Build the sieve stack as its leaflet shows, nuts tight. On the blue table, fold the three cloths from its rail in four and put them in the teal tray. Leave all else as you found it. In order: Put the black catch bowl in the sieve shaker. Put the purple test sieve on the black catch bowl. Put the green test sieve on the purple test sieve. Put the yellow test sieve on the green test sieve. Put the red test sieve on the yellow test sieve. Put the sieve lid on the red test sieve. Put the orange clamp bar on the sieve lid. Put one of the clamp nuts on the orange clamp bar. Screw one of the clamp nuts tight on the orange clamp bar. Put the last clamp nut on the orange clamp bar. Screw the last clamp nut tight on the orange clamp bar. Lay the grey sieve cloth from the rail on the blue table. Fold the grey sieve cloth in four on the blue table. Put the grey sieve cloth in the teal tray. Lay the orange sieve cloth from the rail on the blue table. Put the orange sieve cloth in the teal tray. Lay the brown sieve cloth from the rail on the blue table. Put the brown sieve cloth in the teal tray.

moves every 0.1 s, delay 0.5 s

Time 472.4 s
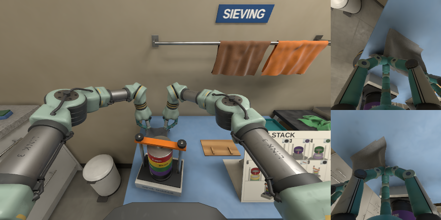C537 R505627379487599499554507416001t500490645i506503643m492503644e553556322 L472627378508600500546496589001t500510644i506501642m492496643e429551320 E500536

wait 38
R501497497 L500498499
R501493497e495497500 L500493499e505498501
R501486498e495491500 L500486498e504491501
R501478498e494483500 L501478498e504482501
R501472498e495477500 L501471498e505476501
R501466497e495472500 L501466498e505472501
R501464497e495470500 L500464498e505471501
R501468497e495474500 L500469498e504475501
R500471498e494476500 L500471498e504476501
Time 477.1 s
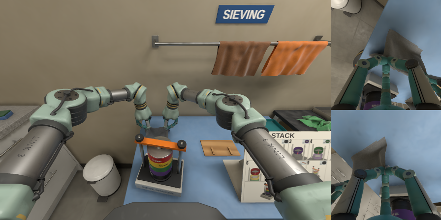C537 R505627379487599499554507416001t500490645i506503643m492503644e553555322 L472627378508600500546496589001t500510644i506501642m492496643e429550320 E500536

R500472498e494477500 L500472499e505476501
R500470498e494475500 L500470499e505474501
R501470497e495475500 L500470498e505474501
R501472497e495476500 L501471498e505476501
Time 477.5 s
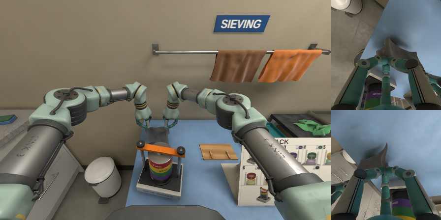C537 R505626379487599499554507416001t500490645i506503643m492503644e553554322 L472626378508600501546496589001t500510644i506501642m492496643e429549320 E500536

R501472498e494476500 L501471498e505476501
R501472498e494476500 L501471498e505477501
R501472498e494476500 L500472498e505476501
R501476497e494479500 L500477498e505479501
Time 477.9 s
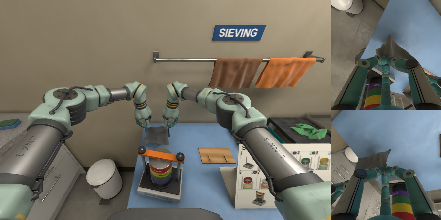C537 R505626379487599499554507416001t500490645i506503643m492503644e553554322 L472626378508600501546496589001t500510644i506501642m492496643e429549320 E500536

R501483497e494485500 L500483498e505485501
R501490497e493494500
hold
hold
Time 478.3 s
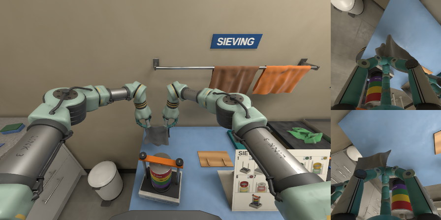C537 R505626379487599499554507416001t500490645i506503643m492503644e553554322 L473626378508600501546496589001t500510644i506501642m492496643e429549320 E500536

hold
hold
hold
R501498497
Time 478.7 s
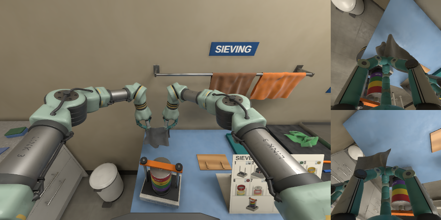C537 R505628379487599499554507416001t500490645i506503643m492503644e553557322 L472628378508600501546496589001t500510644i506501642m492496643e429552320 E500536

hold
hold
hold
hold
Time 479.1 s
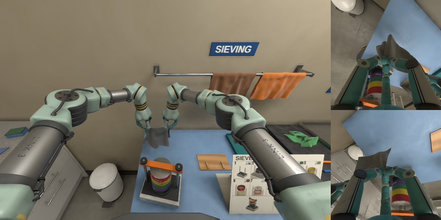C537 R505628379487599499554507416001t500490645i506503643m492503644e553556322 L473628378508600500546496589001t500510644i506501642m492496643e429551320 E500536

hold
hold
hold
hold
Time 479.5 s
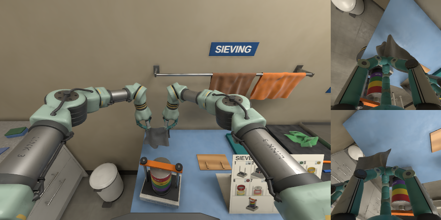C537 R505628379487599499554507416001t500490645i506503643m492503644e553556322 L472628378508600501546496589001t500510644i506501642m492496643e429551320 E500536

hold
hold
hold
hold
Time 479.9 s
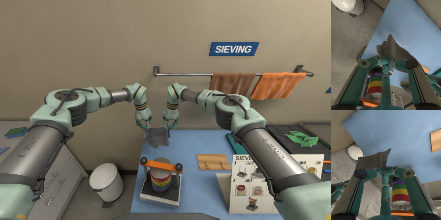C537 R505628379487599499554507416001t500490645i506503643m492503644e553556322 L472628378508600500546496589001t500510644i506501642m492496643e429551320 E500536

hold
hold
R502498497500503500500 L501498500501503499500
R503498496500506500500 L502498502503506498500
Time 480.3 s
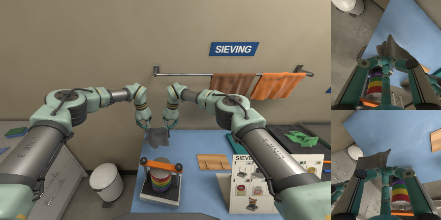C537 R505628379487599499554507416001t500490645i506503643m492503644e553556322 L472628378508600500546496589001t500510644i506501642m492496643e429551320 E500536

R504498495500509500500 L503498504504509497500
R505498494499511501500 L504498506505511497500
R506498493498514501500 L506498509506514496500
R507499492498517502500 L507498511508516495500
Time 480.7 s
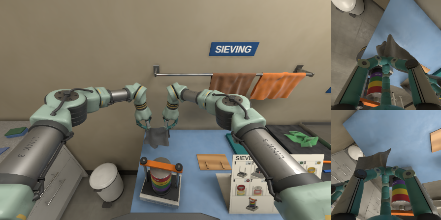C537 R505628379487599499554507416001t500490645i506503643m492503644e553556322 L472628378508600501546496589001t500510644i506501642m492496643e429551320 E500536

R506499491498518501500 L509498512509518494500
R506499491497518501500 L509499512510518494500
R504498492497518501500 L510499511510518495500
R504499492497518501500 L509499511510518496500
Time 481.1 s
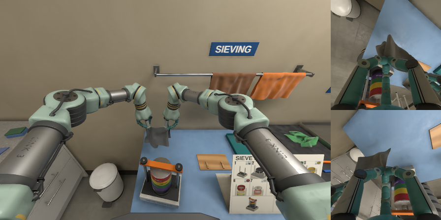C537 R506627378486599500545506411001t500490645i506503643m492503644e557556322 L474628380511599504555491583001t500510644i506501642m492496643e428552320 E500536

R503499492498518501500i488493492 L510498510510517496500
R503499492498518501500 L511499510510517496500
R502499491498518501500 L511499509510517496500
R502498491497518501500 L511498508510517497500
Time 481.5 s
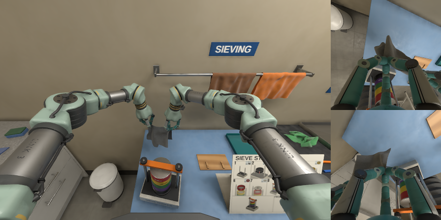C537 R508628376485599500525504403001t500490645i506503643m492503644e561555322 L477628385519597511570478568001t500510644i506501642m491496643e427555320 E500536

R501498491497518501500 L511498507510516497500
R500498491497518501500 L512499506510516498500
R500499491498517500500 L511499505511516498500
R499500491498517500500 L512499504511516498500
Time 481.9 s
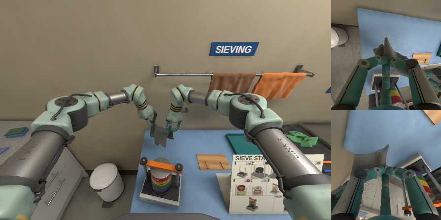C537 R509628374484599501503501400001t500490645i506503643m492503644e565555321 L480628390527595517581468549001t500510644i506501642m491496644e428558320 E500536

R499500491498516500500 L512499503511515498500
R498499491497517500500 L512499503510515499500
R498500492498517500500 L512499503510515499500
R498500493498517500500 L513500503511514499500
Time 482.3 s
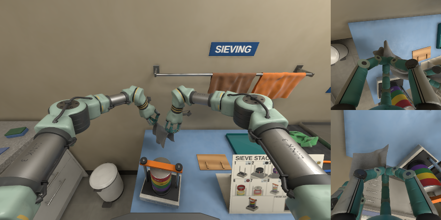C537 R509628372483599501481498402001t500490645i505503643m492503644e568555321 L484628393534591522588461528001t500510644i506501642m491496644e428560320 E500536

R498500493498516500500 L513501502511514499500
R497500493498516500500 L513500501511514500500
R496500493498516499500 L512499501511514500500
R496500494498516499500 L512500500511513500500
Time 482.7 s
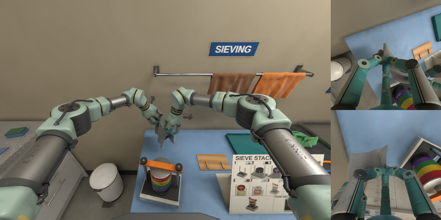C537 R508628369483599502462495408001t500490645i505503643m492503644e569555321 L489628395540588526590457506001t500510644i506501642m491496644e428563320 E500536

R496500495499516499500 L512501500511513500500
R496500495499516499500 L513500500510513500500
R496501496499514499500 L512500499509511500500
R497500496499512500500 L510500499508509501500
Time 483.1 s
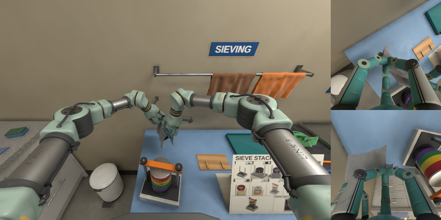C537 R507629367484599503445493417001t500490645i505504643m492503644e570555321 L493628397545584530589457485001t500510644i506501642m491496644e429566320 E500536

R498500497499509500500 L507500498507507501500
R498499497500507500500 L505499498505506500500
hold
hold
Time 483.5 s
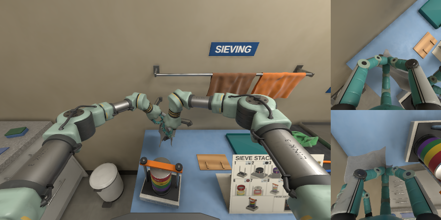C537 R506629366486599504430493429001t500490645i505504643m492503644e569556321 L498629398550580532585460466001t500510644i506501642m491496644e430569320 E500536

hold
hold
hold
hold
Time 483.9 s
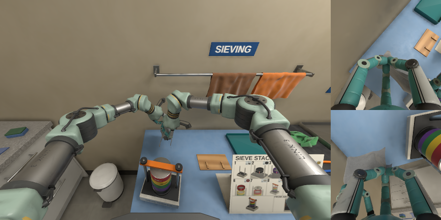C537 R505630366487599505422492438001t500490645i505504643m492503644e568556321 L500629398553578534582464455001t500510644i506501642m491496644e430570320 E500536

R500499499
hold
hold
hold
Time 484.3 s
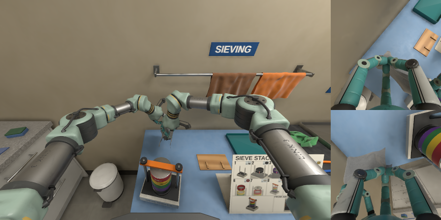C537 R505630366487599505422493438001t500490645i505504643m492503644e568556321 L500629398553577534581463455001t500510644i506501642m491496644e430570320 E500536

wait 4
R500502499e495507501 L500502498e507505502
R500510499e495514501 L500509498e507513502
R500520498e495523501 L500519498e507522501
R501528498e496529501 L501527498e507529500
R501528499e496530501 L501528498e507530500
R501524499e496528501 L501524497e506527501
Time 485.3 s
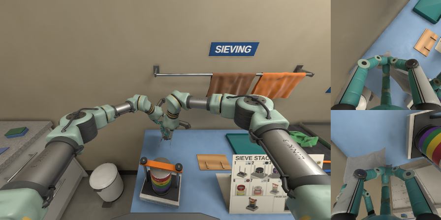C537 R505630366487599505422493438001t500490645i505504643m492503644e568556321 L500629398553578534581463455001t500510644i506501642m491496644e430570320 E500536

R500520499500500500500e496525501 L500520497e505525501
R500518498e496524501 L500518497e505523501
R500518498e496523501 L500518498e505523501
R500521498e496525500 L500520498e505526501
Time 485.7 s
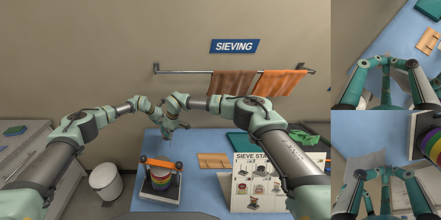C537 R505631366487599505422493438001t500490645i505504643m492503644e568558321 L500631398553578534581464455001t500510644i506501642m491496644e431572320 E500536

R500520498e497525500 L500519498e504526501
R500514499e497520500 L500514498500500501500e505521501
hold
hold
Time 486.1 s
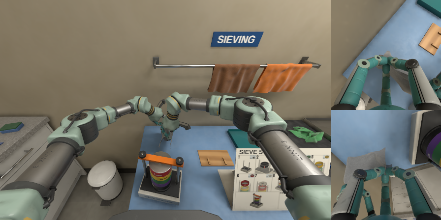C537 R505632366487599505422492438001t500490645i505504643m492503644e568559321 L500632398553578534581463455001t500510644i506501642m491496644e431572320 E500536

hold
hold
R501500498
hold
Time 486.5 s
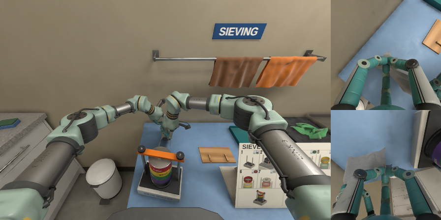C537 R505630366487599505422492438001t500490645i505504643m492503644e568556321 L500630398553578534582464455001t500510644i506501642m491496644e431570320 E500536

hold
hold
hold
hold
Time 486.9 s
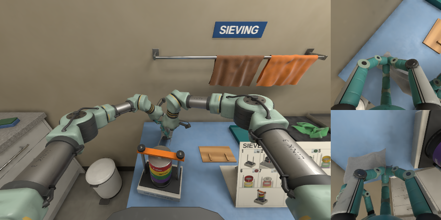C537 R505629366487599505422492438001t500490645i505504643m492503644e568556321 L500629398553578534582464455001t500510644i506501642m491496644e431570320 E500536

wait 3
R499501498 L500500497
R498503498 L499502497
R497506498 L498505497
R497508499 L496508498
R496510499 L495510498
R494511499 L494512498
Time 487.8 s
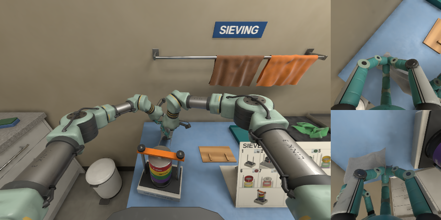C537 R505629366487599505422492438001t500490645i505504643m492503644e568556321 L500629398553578534582464455001t500510644i506501642m491496644e431570320 E500536

R493512499 L493511498
R492511499499500501500 L492510498
R492510499 L491509498
R491508498 L491508498500500499500
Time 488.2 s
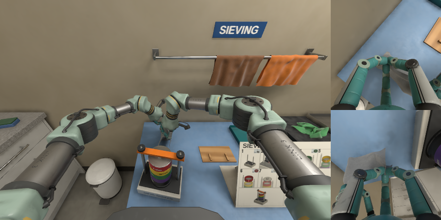C537 R504632366487599505422492438001t500490645i505504643m492503644e566558321 L499632398553578534582464455001t500510644i506501642m491496644e430572320 E500536

R490507498 L490507498
R489506499501500500500 L490506498499500500500
R490506499 L491506498
R493507499 L492506498
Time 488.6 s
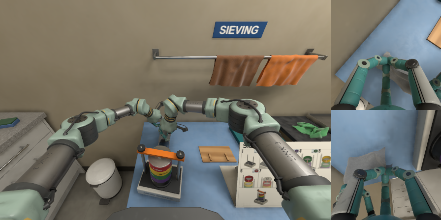C537 R501636366486599504422492438001t500490645i505504643m492503644e563561322 L497636398553578534582464455001t500510644i506501642m491496644e429575319 E500536

R495509498 L494508498499500500500
R496510499 L496509498
R497511499 L498511498
R498512499 L498512497499500500500
